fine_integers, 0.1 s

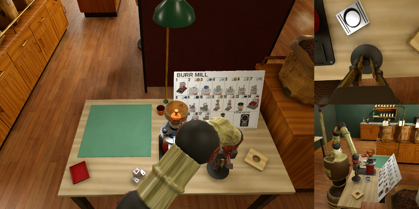R -105 -550 63, 0 0 -100, -84 -54 0, 22. Base. Camera -104 21 1084, 36 -56 -75, -85 -53 -1
-10539,-55047,6318,-27515,15117,34,2204,0,0,0

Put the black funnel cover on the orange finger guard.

-8567,-55059,11273,-27480,15103,59,1056,-7,-2,0
